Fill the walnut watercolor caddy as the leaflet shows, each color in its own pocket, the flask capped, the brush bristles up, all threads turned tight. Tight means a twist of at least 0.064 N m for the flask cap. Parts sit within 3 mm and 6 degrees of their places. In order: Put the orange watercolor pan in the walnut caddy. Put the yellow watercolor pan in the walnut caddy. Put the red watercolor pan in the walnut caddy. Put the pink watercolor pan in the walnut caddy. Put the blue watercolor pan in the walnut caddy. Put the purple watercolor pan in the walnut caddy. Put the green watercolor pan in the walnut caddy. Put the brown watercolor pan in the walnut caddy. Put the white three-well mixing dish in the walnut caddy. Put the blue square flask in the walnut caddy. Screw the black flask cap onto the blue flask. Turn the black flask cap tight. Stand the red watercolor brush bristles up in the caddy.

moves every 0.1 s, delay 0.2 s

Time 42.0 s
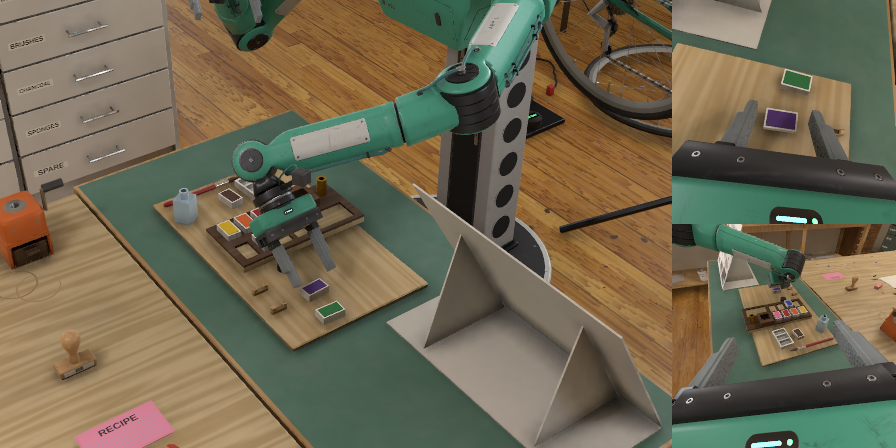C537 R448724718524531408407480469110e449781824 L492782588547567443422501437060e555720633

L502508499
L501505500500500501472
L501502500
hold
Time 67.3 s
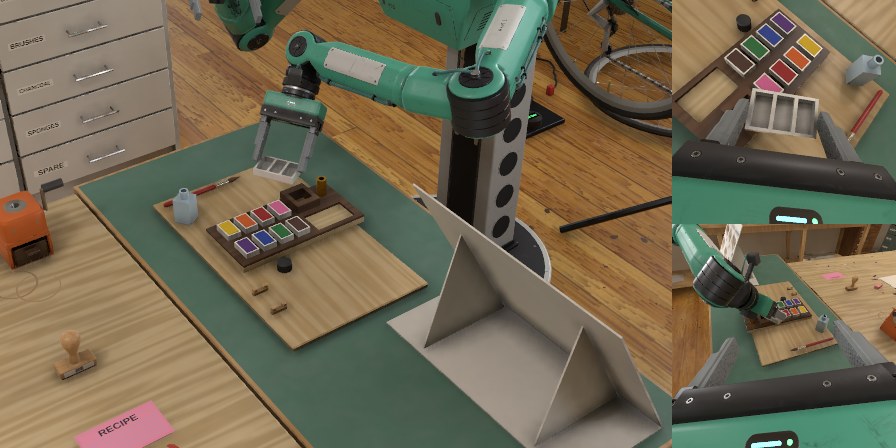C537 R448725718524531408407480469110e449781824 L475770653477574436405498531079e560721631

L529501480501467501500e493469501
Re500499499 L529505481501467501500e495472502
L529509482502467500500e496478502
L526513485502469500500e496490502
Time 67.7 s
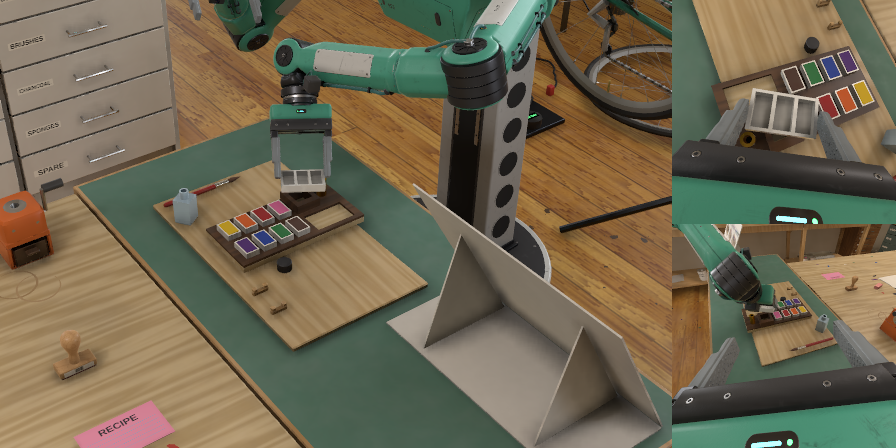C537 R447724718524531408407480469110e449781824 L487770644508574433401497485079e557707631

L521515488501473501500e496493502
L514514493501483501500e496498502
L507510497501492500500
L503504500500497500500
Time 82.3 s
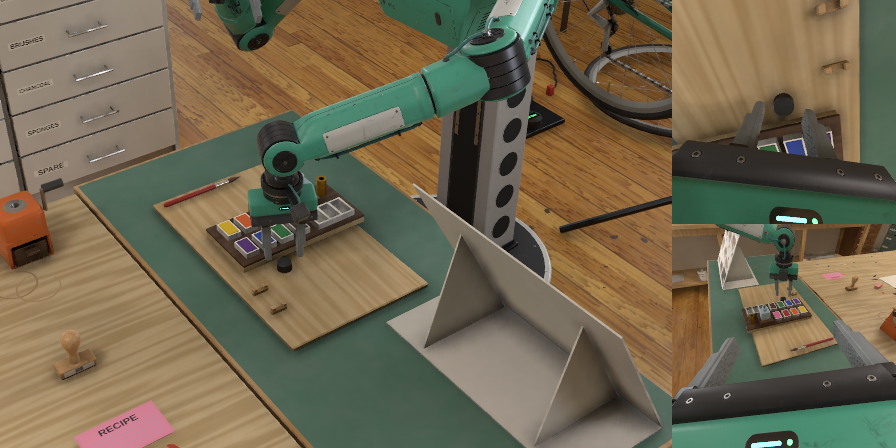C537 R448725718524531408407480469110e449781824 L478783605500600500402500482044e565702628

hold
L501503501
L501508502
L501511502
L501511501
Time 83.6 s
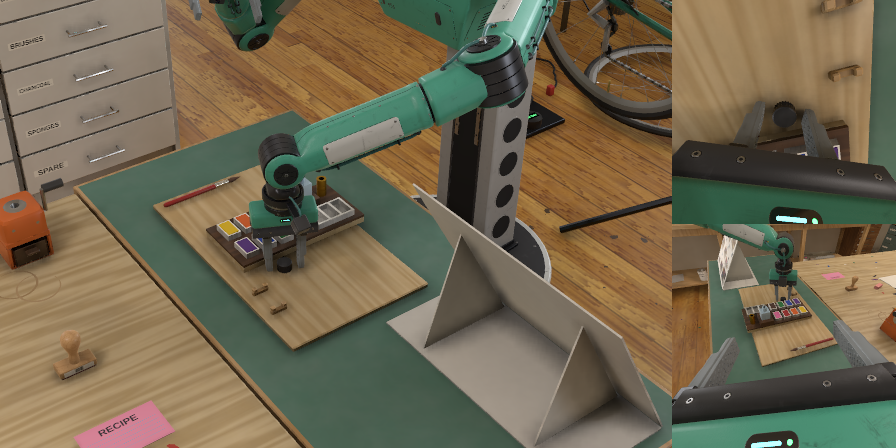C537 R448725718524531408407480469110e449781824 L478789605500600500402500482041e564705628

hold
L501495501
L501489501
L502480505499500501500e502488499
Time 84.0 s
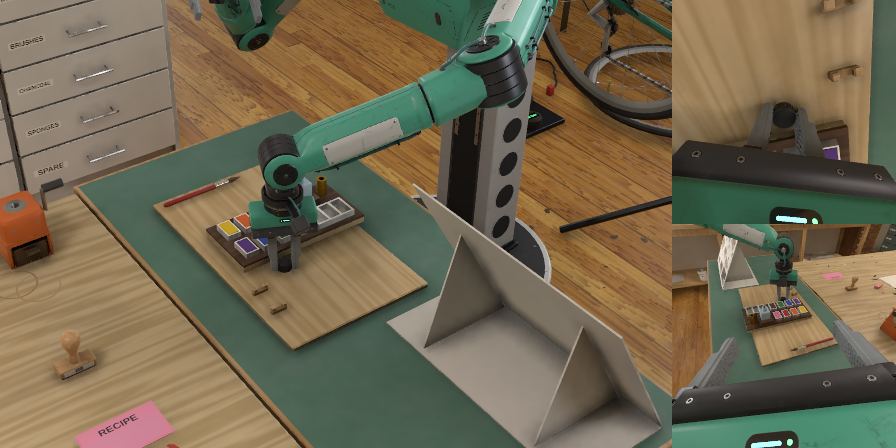C537 R448725718524531408407480469110e449781824 L478789605501600500402501482026e564705628

L503472514498500502500e509481498
L504467526497500504500
L506469538496500505500
L507473545496500506500
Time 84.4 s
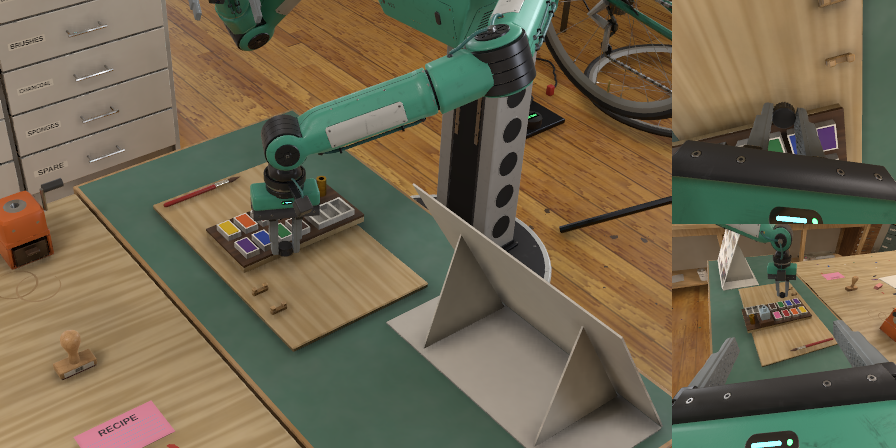C537 R448725718524531408407480469110e449782824 L479779610497600497402497482026e569697627

L508479549496500507500
L508483550496500507500
L508484550496500507500
L507487548496500506500
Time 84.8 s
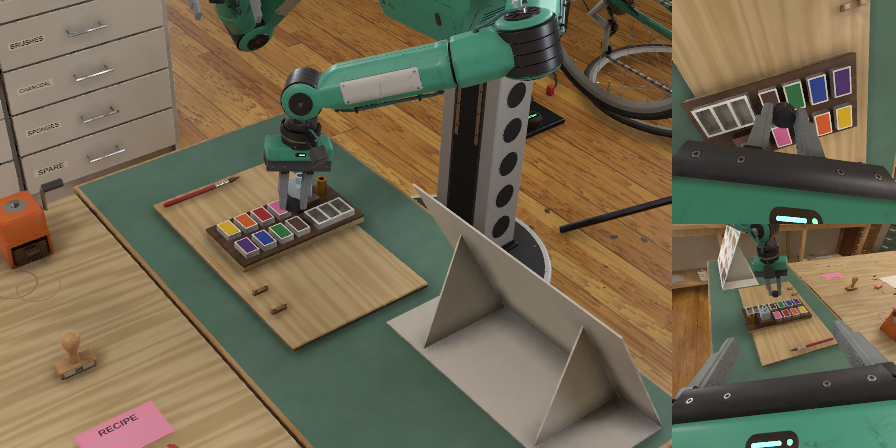C537 R448724718524531408407480469110e449781824 L482770630488599490403486482026e578690626

L506491543496500506500e503490501
L505496532497500505500e500494501
L503500519498501503500e498496501
L502502509e498501500
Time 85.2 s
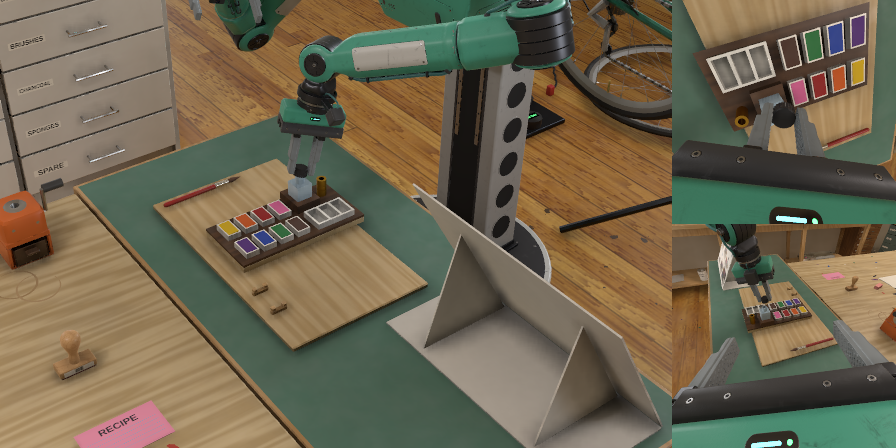C537 R448724718524531408407480469110e449781824 L485766647479596485404476483026e581686626

L501501503500500500500e497503500
Le498501500
hold
hold
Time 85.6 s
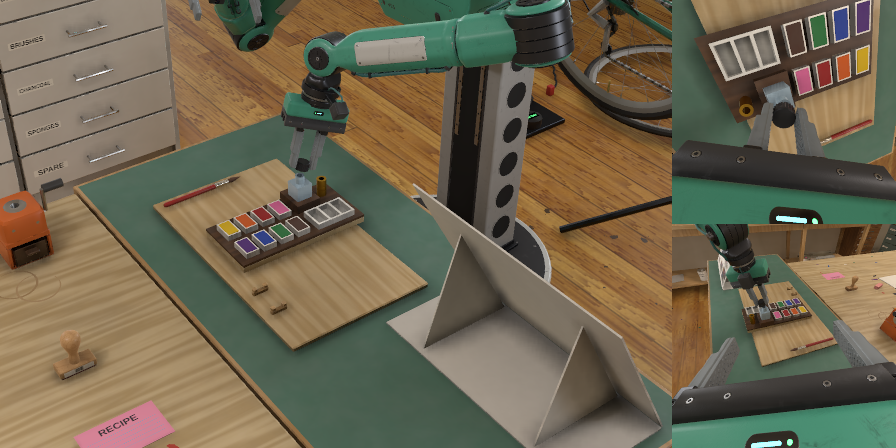C537 R448725718524531408407480469110e449781824 L485767649478596484404476484026e580686626

L501500500
L501502500
L501504499
L500505499
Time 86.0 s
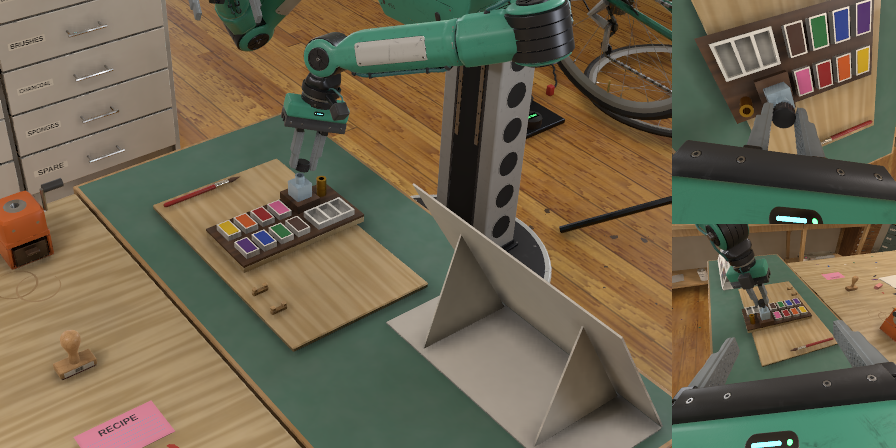C537 R448725718524531408407480469110e449781824 L485767649478596484404476484026e580686626

L500505500
L499504500
L498502499500500499500
L498500498503500495500
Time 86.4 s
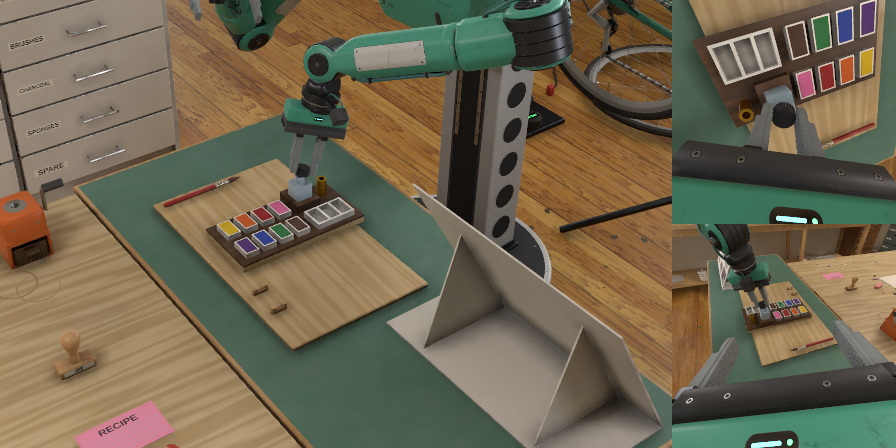C537 R448725718524531408407480469110e449781824 L485770648478596484404476484026e580687626

L498501499507500489500
L499502499510500486500
L500503500510500485500
L501503500507500489500
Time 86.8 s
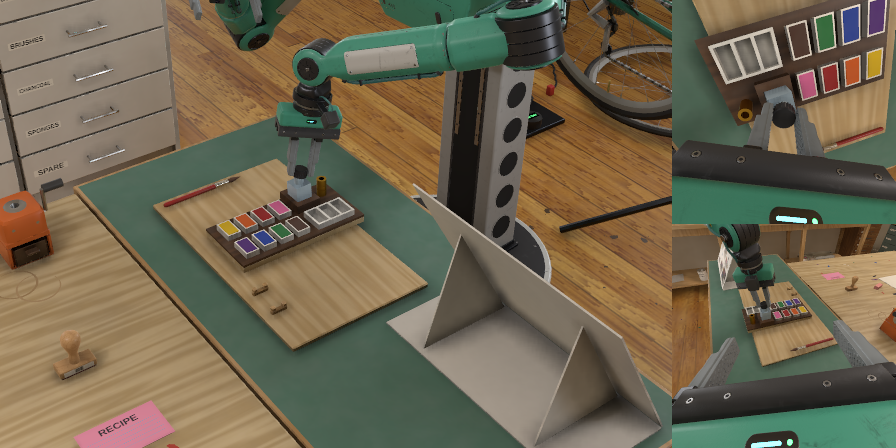C537 R448724718524531408407480469110e449781824 L484770648491599493402490482026e575688627

L501504501
L502505501501500498500
L503506501
L502506500500516499500
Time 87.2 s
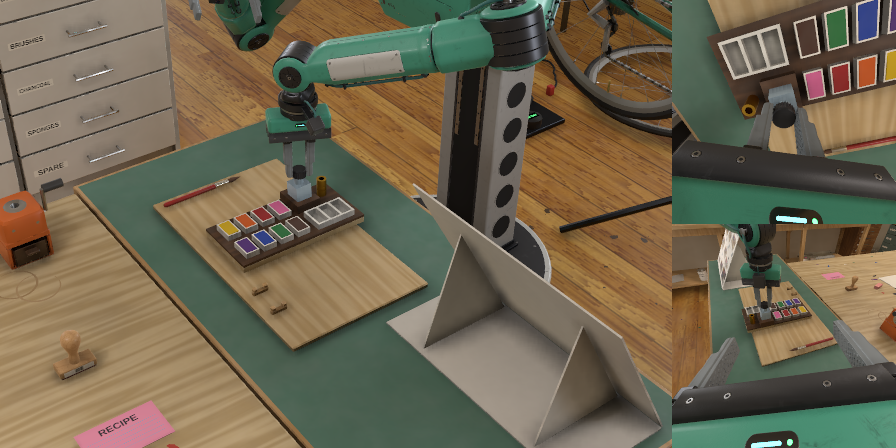C537 R448725718524531408407480469110e449781824 L484770648500600499402500482026e571688628

L501506500500538500500e497505500
L501506500500553500500e497505500
L501501501500557500500
L502499501499558500500
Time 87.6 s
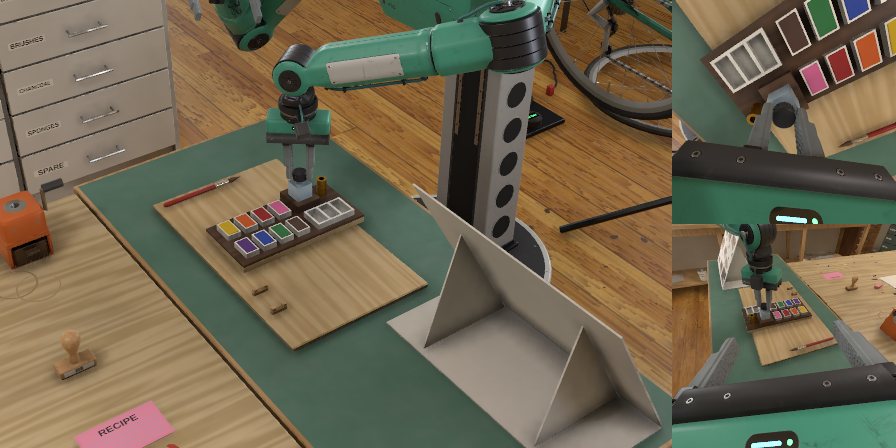C537 R447725717524531408407480469110e449781824 L484772648501600500404501527026e570690628

L502499501500557500500
L501500500500557500500e501505499
L501500500500558500500
L501499500500558500500
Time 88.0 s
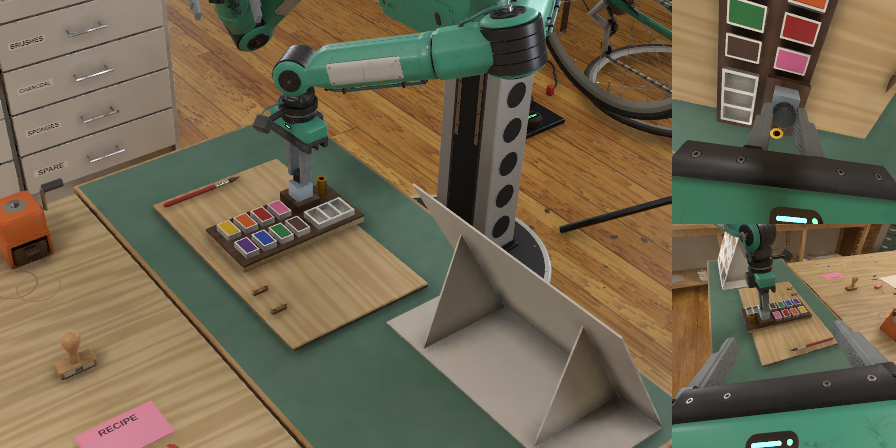C537 R447725718524531408407480469110e449781824 L484772648501600499445501584026e571691627

L501500500500557500500e498503500
L501500500500557500500
L502500500499557500500
L502500500499557500500
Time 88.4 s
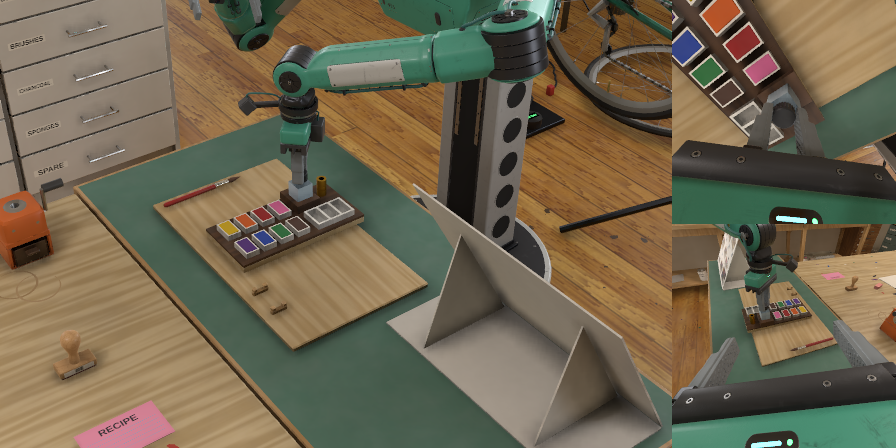C537 R448724718524531408407480469110e449781824 L484772648501600500535500594026e571693627

L501500499499557499500
L501500499500557499500e496501501
L501500500500558499500
L501500500500557500500
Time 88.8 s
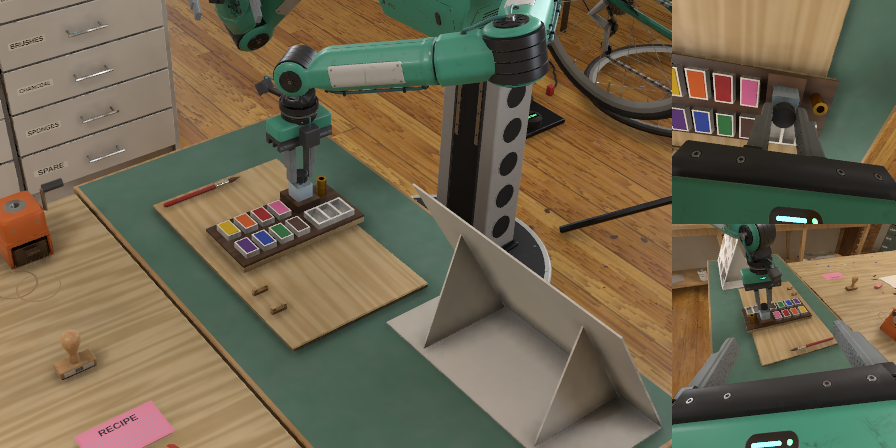C537 R448725718524531408407480469110e449781824 L484772648501600499588499548026e572695627

L501500500500558500500
L502500500500557500500e498503500
L502500500499557500500
L502500500499557499500
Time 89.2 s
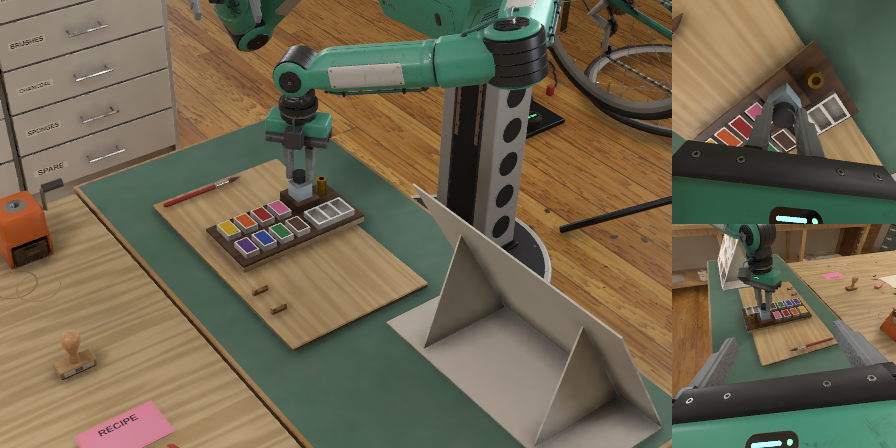C537 R448724718524531408407480469110e449781824 L484772648501600500591500458026e572696626

L501500500499557499500
L501500499500557499500e496500501
L501500499499557499510
L501500499499541500500
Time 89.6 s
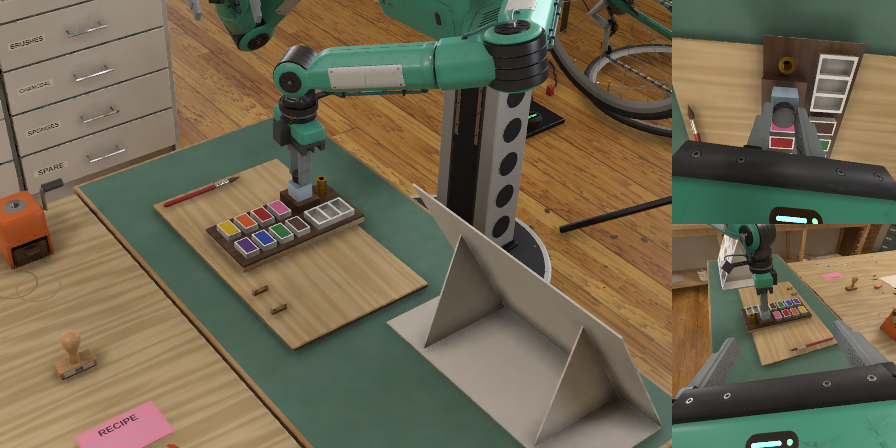C537 R448725718524531408407480469110e449781824 L484772648501600500540500408026e572697626

L501500500499518500500
L501499501
hold
L501498501500484500500
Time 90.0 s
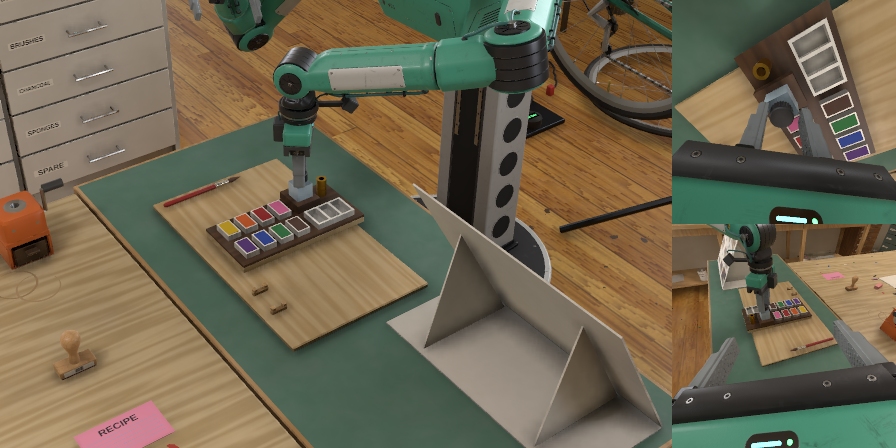C537 R448725718524531408407480469110e449781824 L484773648501600499494499400036e572697626

L501499501500463500500
L501499501500449500500
L500499501500445500500e497497501
L500499500500444501500
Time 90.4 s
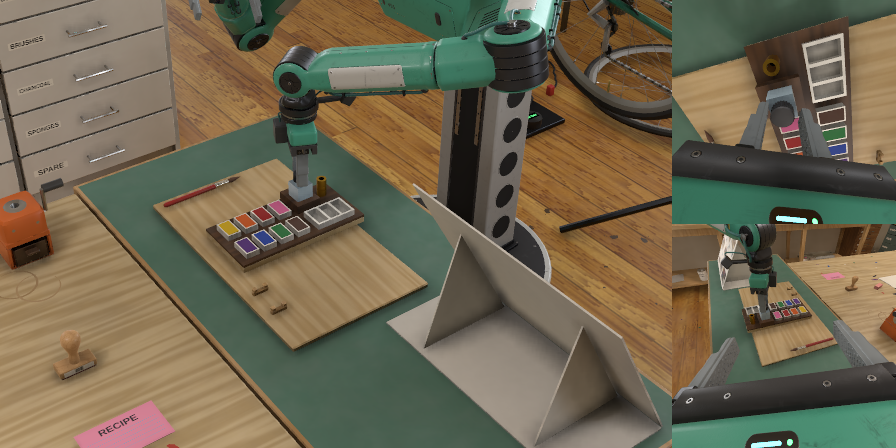C537 R448725718524531408407480469110e449781824 L484772648501600499537499407036e572697626

L501499500500444501500
L501499501500444500500
L501499501500445500500e497496501
L501499501500445500500
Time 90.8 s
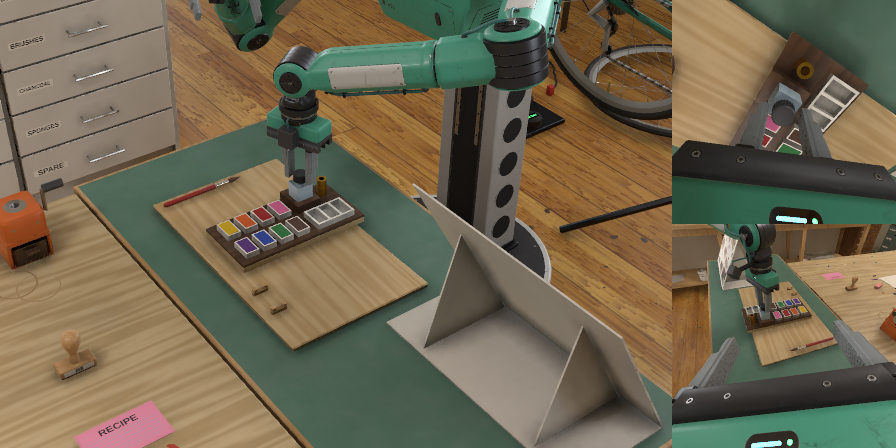C537 R448724718524531408407480469110e449781824 L484772648501600499593499462036e572696626

L501499501500445500500
L500499501500444500500
L500499500499444500500e497497501
L501499500499445501500
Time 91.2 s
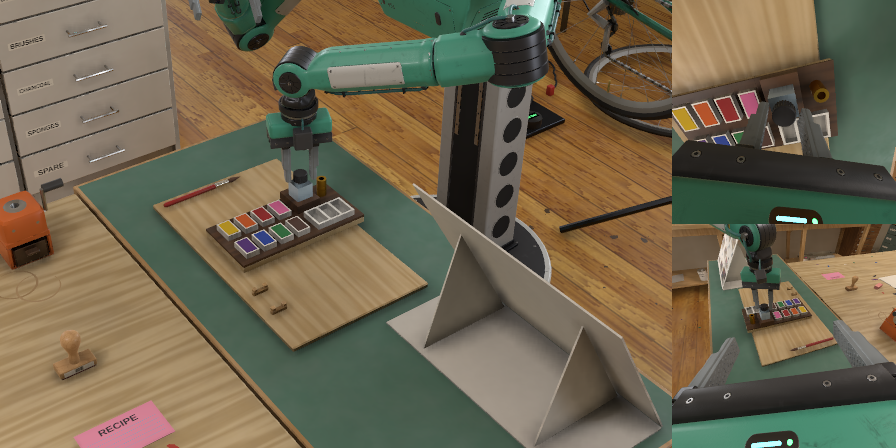C537 R448725718524531408407480469110e449781824 L484772648501600500595499531036e572695627

L501499501500445501500
L501499501500445501500e498497501
L501499501500444500500
L501499501500444500500
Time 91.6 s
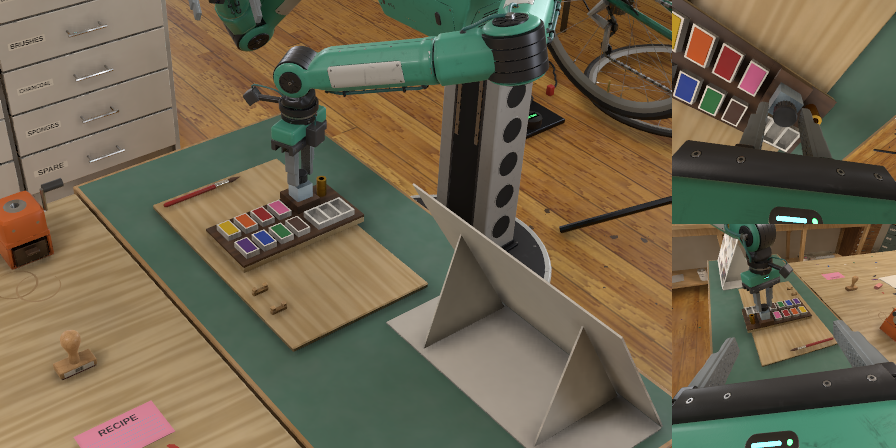C537 R448725718524531408407480469110e449781824 L484772648501600499535500594036e572694627

L500499501500445500500e497497501
L500499500500445500500
L500499501500445500500
L501500501500444500500e498497501
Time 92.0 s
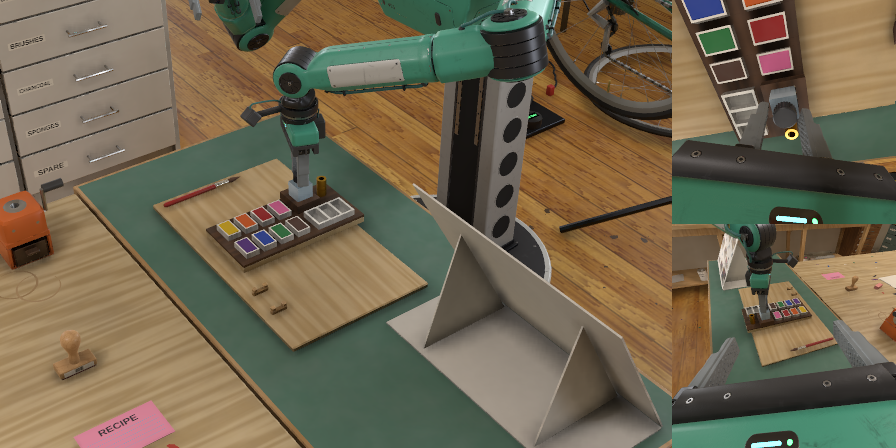C537 R448724718524531408407480469110e449781824 L484772648501600500457501590036e571692627

L501499501499445500500
L501499500499444500500
L501499501500445500500
L501499500500445501500e499495501
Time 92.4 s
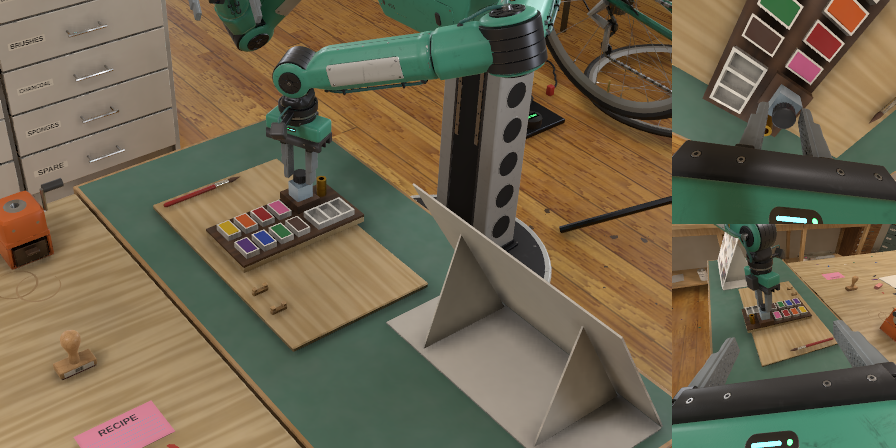C537 R448725718524531408407480469110e449781824 L484772648501600499405502532036e570691627

L501499500500444500500
L501498501500445500500
L501499501500445500500
L501499501500461500500
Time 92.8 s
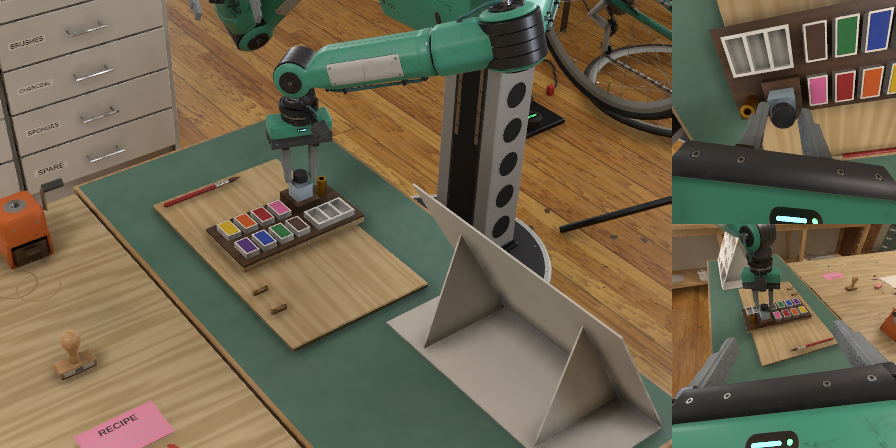C537 R448725718524531408407480469110e449781824 L484772648501600500411501454036e570689628

L501499501500482500500
hold
hold
L501499500500501500481
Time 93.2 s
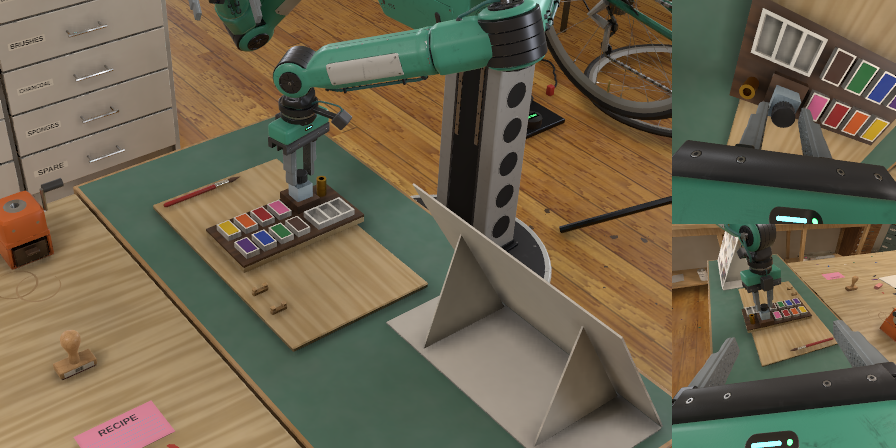C537 R448725718524531408407480469110e449781824 L484772648501600500433500426036e570688628

hold
hold
hold
hold
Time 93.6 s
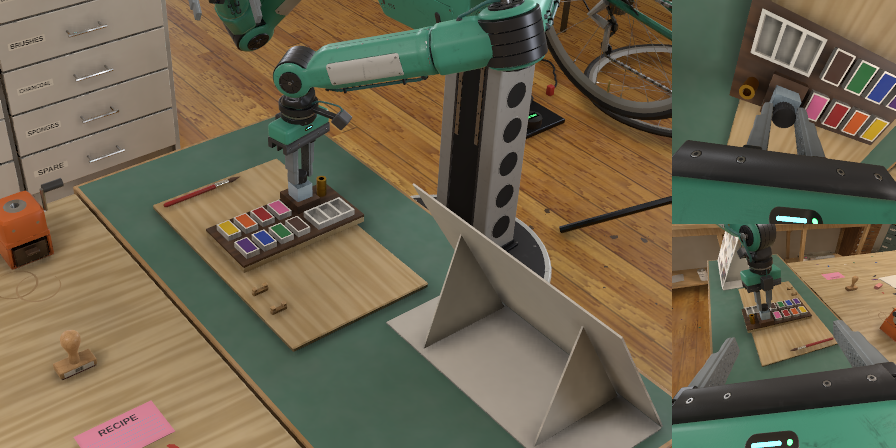C537 R448725718524531408407480469110e449781824 L484772648501600500432500426026e570688628

L501500501500516500500e497499501
L501500501500537500500
L501500501500551500500
L501500500500555500500
L501500500500556500500
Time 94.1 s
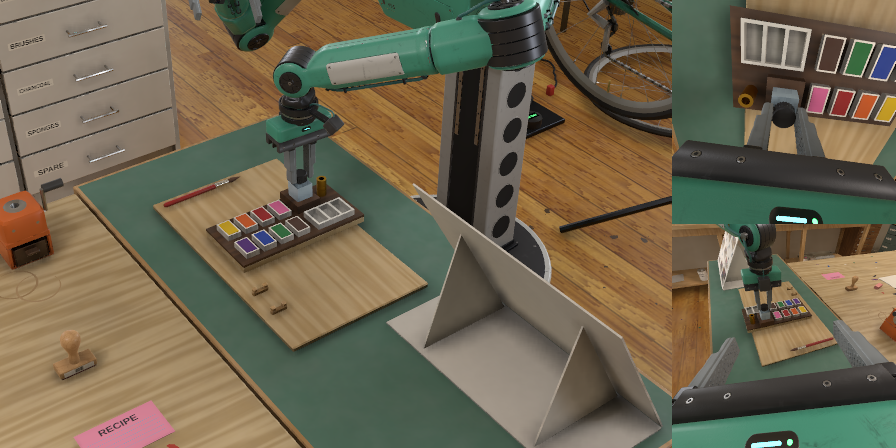C537 R448725718524531408407480469110e449781824 L484772648501600500408501462026e570689628

L501500500499555500500e498503500
L501500501499555500500
L501500501499556499500
L501500500500556499500
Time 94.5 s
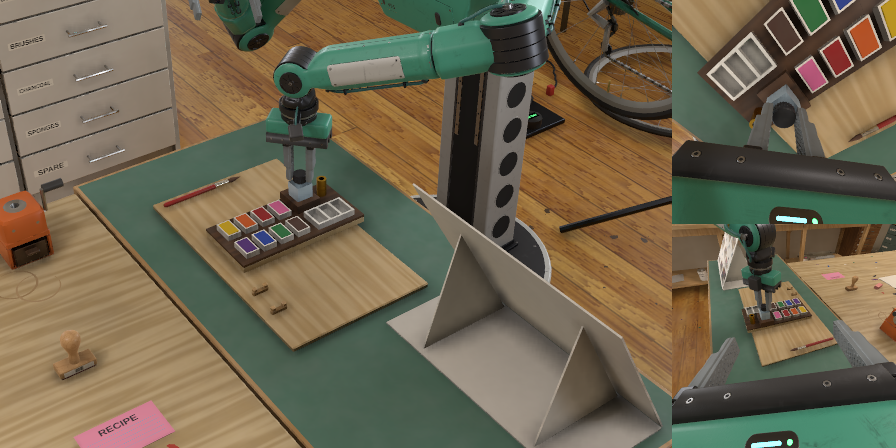C537 R448724718524531408407480469110e449781824 L484772648500600499408501540026e571691627

L501500500500555499500e498504500
L502500500500555500500
L502500500499555500500
L501500500499556499500
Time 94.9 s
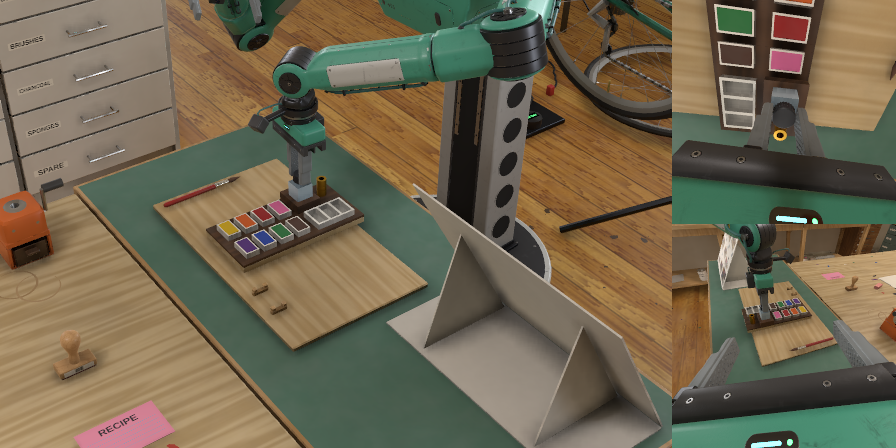C537 R447725718524531408407480469110e449781824 L484773648501600500465500594026e571693627

L501500499499556499500e498503500
L501500499500556500500
L501500499500555500500
L501500499499555500500e499501500
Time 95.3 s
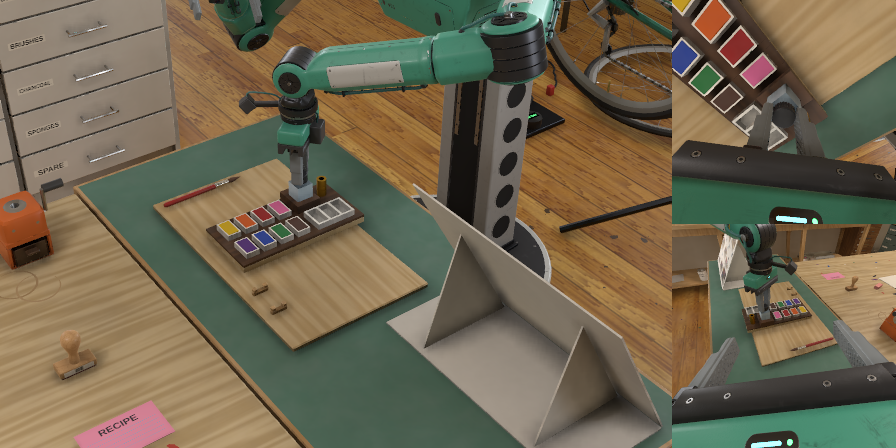C537 R447724718524531408407480469110e449781824 L484773648501600500543500590026e572694627

L501500499499555500500
L501500499499555500500
L501500500500556500500
L501500500500556500500e499503500
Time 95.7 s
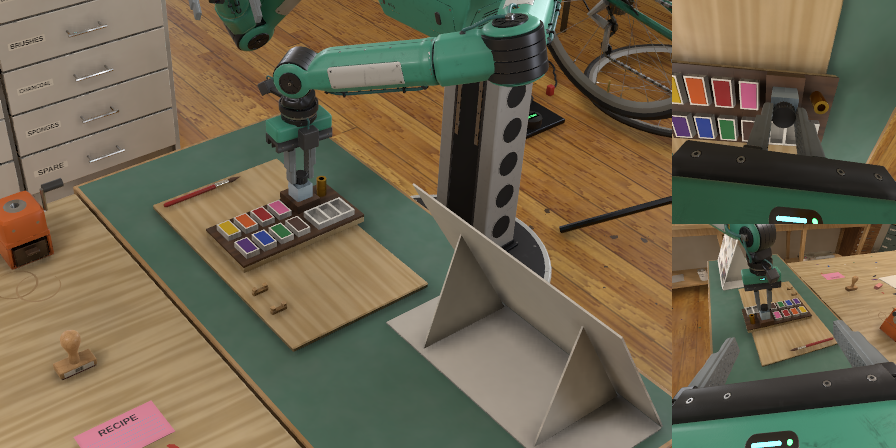C537 R448725718524531408407480469110e449781824 L484773648501600500591499542026e572695627

L501500500500556500500
L501500500499555500500
L501500500499555499500e498503500
L501500500500555499500
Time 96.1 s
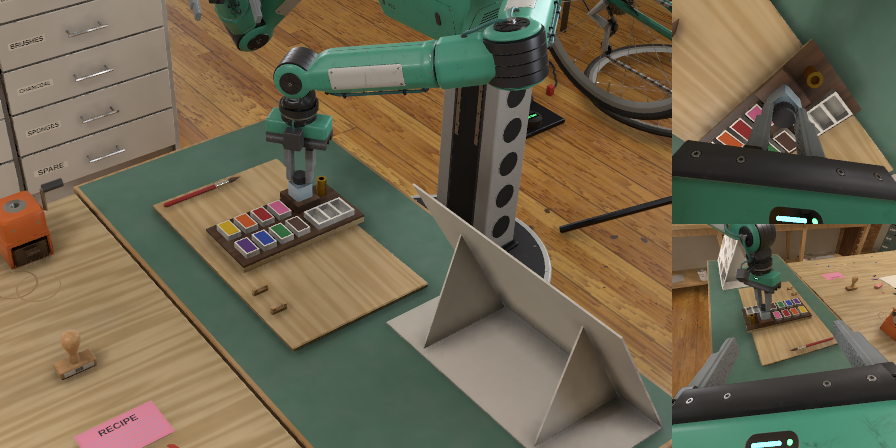C537 R448725718524531408407480469110e449781824 L484773648501600500593499463026e572696626

L501500500500555499500e496500501
L502500500500556500500
L502500500499556500500
L501500500499541500500
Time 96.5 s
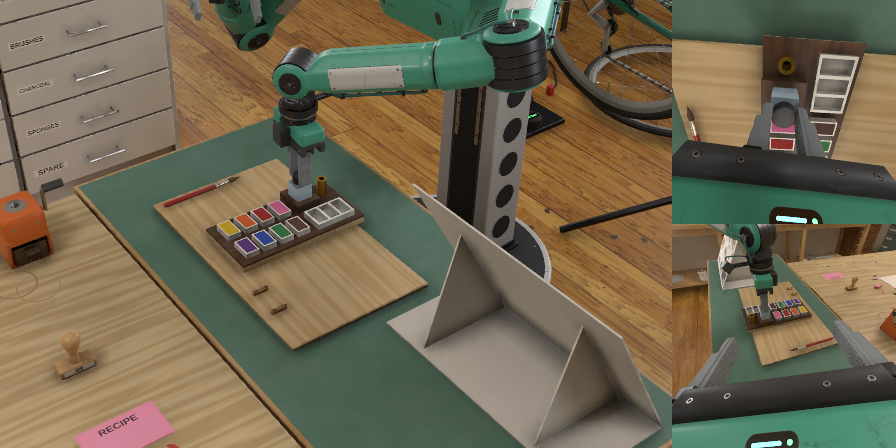C537 R448725718524531408407480469110e449781824 L484773648501600500530500405027e572697626

L501500500499519500500
L501500500500505500500
hold
L501499500500501500510
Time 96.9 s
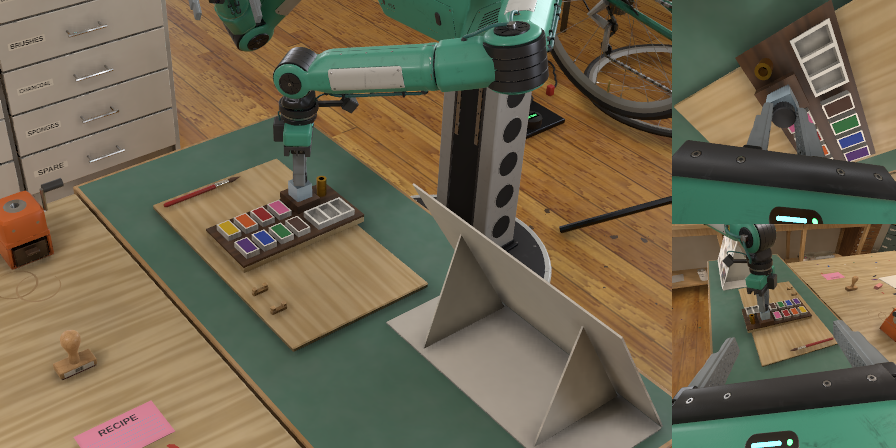C537 R448724718524531408407480469110e449781824 L484773648501600499495499400026e572698626

hold
hold
hold
hold
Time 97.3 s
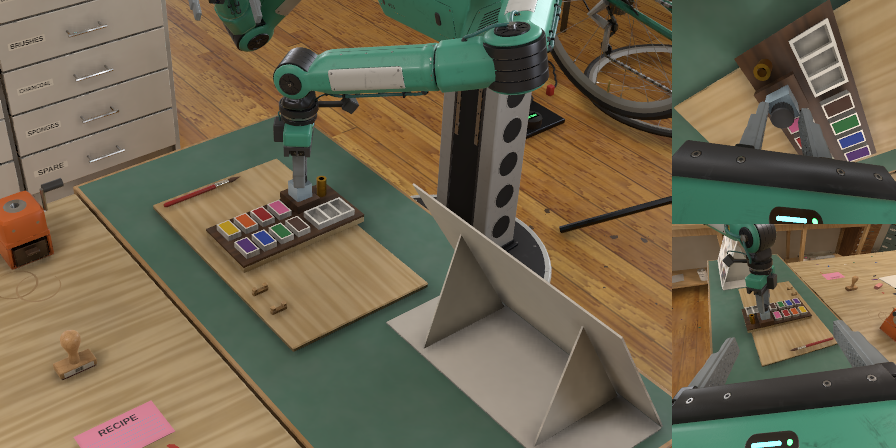C537 R448725718524531408407480469110e449781824 L484773648501600499494499400036e572698626

L500495501
L499490501
L492487504499496504500
L482487507497492510492
L469495512495487516500e489497503
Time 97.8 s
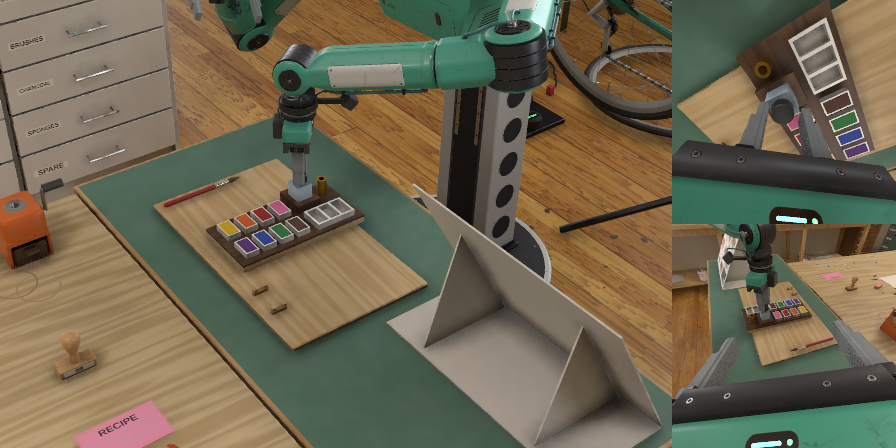C537 R448725718524531408407480469110e449781824 L483770648499600499496499400036e572697626

L458505515494483520500
L452512518494482522500
L450515517493481523500
L450515517493481524500
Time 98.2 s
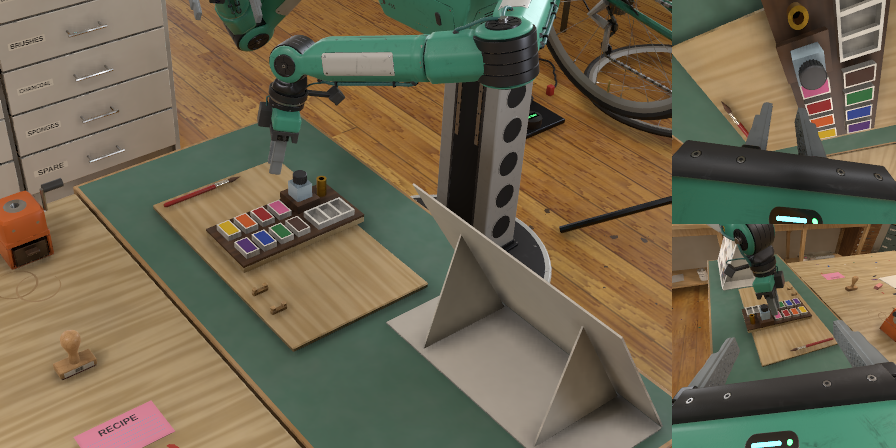C537 R448725718524531408407480469110e449781824 L467771654475596488519493402028e566697628

L451515518493481524500
L455515516493482522500
L460516514494483521500
L472513510495488517500
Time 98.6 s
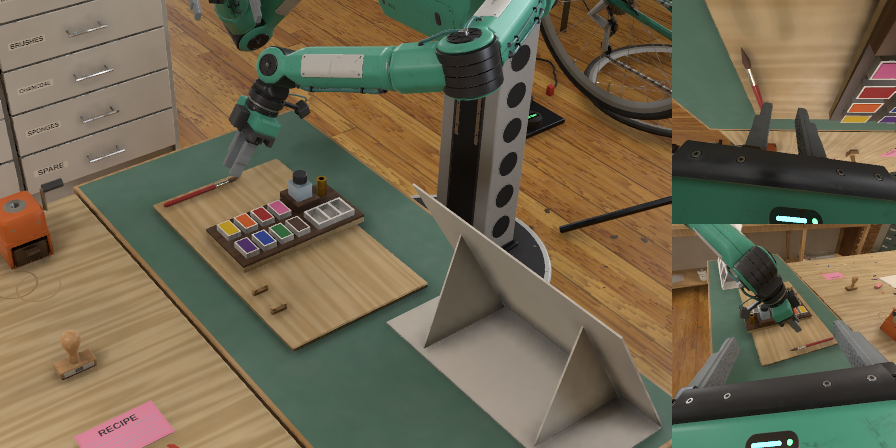C537 R448725718524531408407480469110e449781824 L449777660453584471544494410028e555703632

L484509506497493510500
L494504502498497505500
L499501501
hold
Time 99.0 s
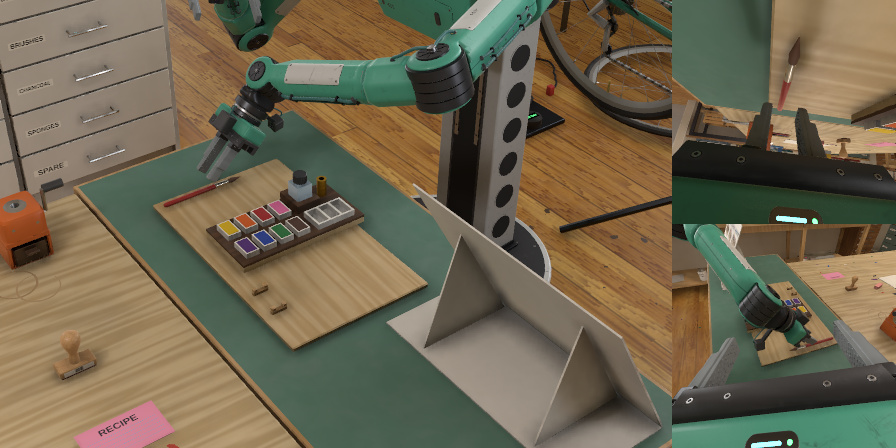C537 R447725718524531408407480469110e449781824 L438782664443571459558499418028e544714638

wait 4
L501500500
hold
hold
L501499500
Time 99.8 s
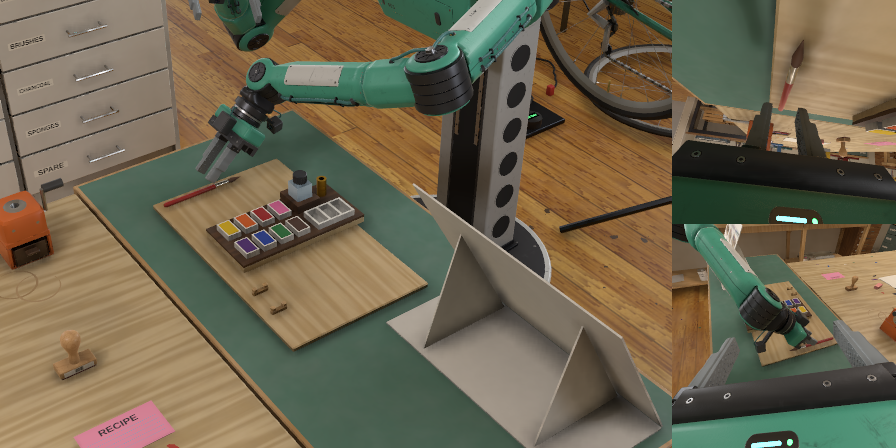C537 R447725718524531408407480469110e449781824 L438782663443571459557499418028e544715638

hold
L501500500500499500500
L501504499
L500509499
L499512499
L499512499
L499510499
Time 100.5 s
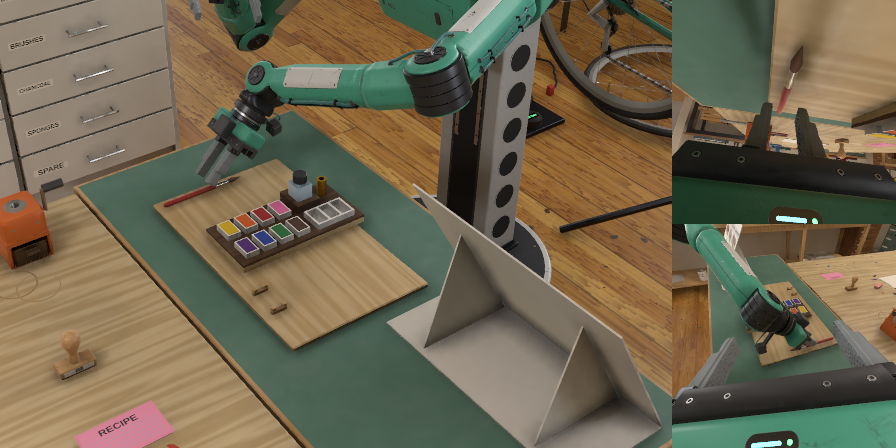C537 R447725718524531408407480469110e449781824 L437785663443571458558499419028e543717639

L500506499500500500473
hold
hold
hold
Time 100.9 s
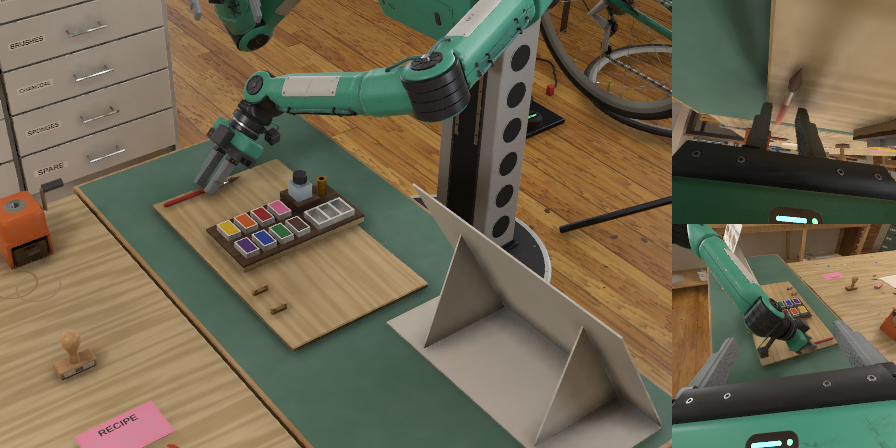C537 R447725718524531408407480469110e449781824 L437789662443571458558499419010e543718639

L501497501
L501492501
L502484500502498501500
L506474499506493502500
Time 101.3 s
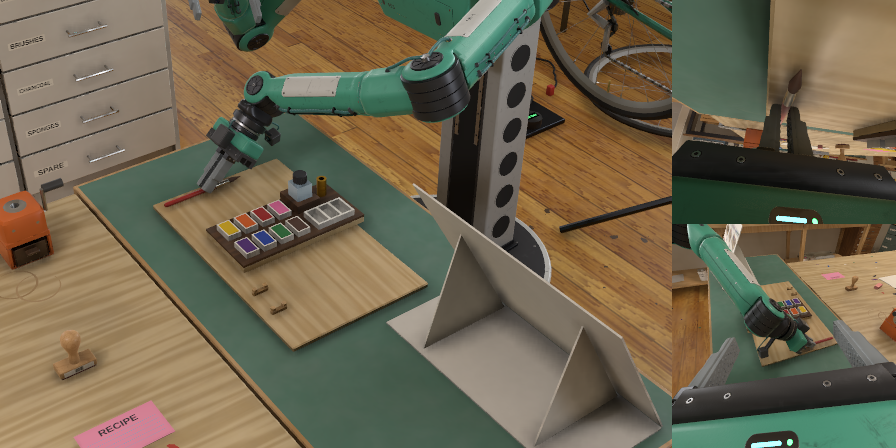C537 R447725718524531408407480469110e449781824 L437788663443571458558499419009e543718639

L512467498510487503500
L520466497515480505500
L525470496519475507500
L527476495521472507500
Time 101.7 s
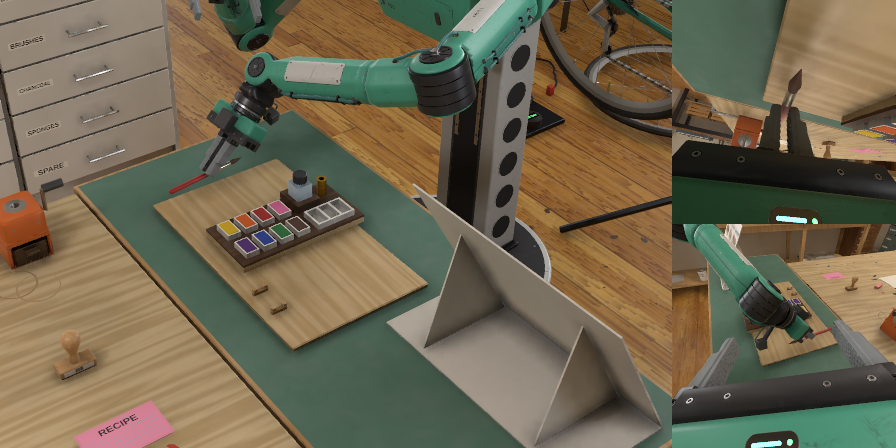C537 R447725718524531408407480469110e449781824 L441776662447574459571512431009e547714636

L528480496521472507500
L528482497521472507500
L528483497521472507500
L527482496521472507500
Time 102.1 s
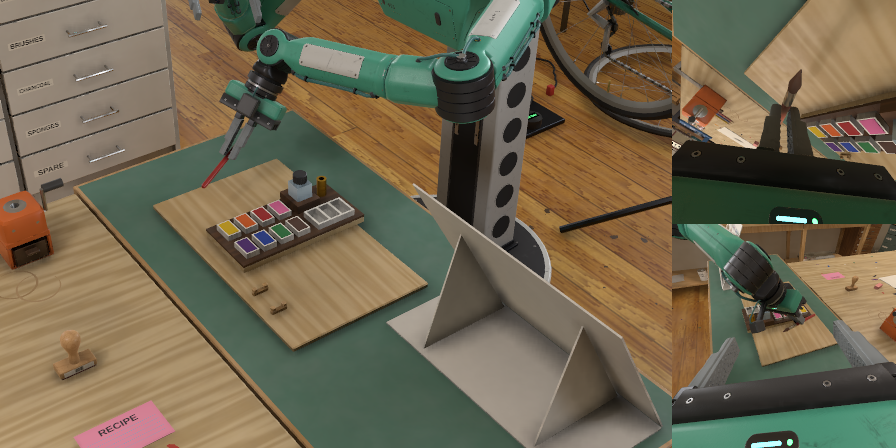C537 R447725718524531408407480469110e449781824 L452767660455581463589536471009e556715632

L527482497521472507500
L527482497521472507500
L527482497521472507500
L527481498521472507500
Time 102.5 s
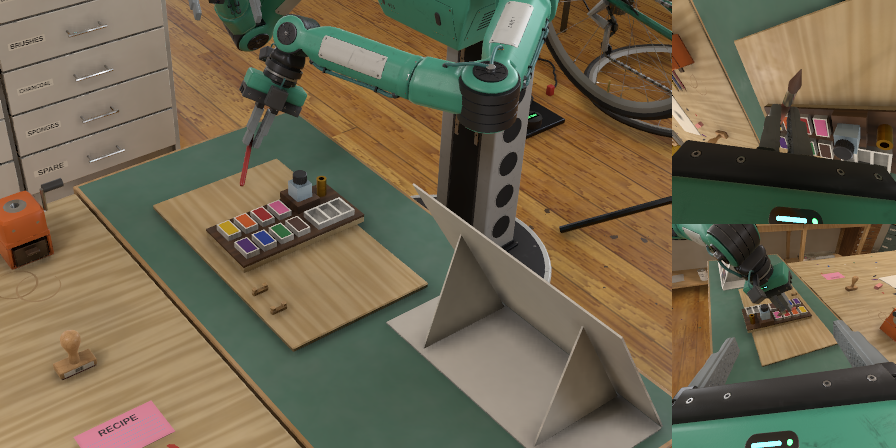C537 R447725718524531408407480469110e449781824 L463760659460587472586546521009e566718628

L526481498521473507500
L526481498521473507500
L526483498521473507500
L525487498521472507500
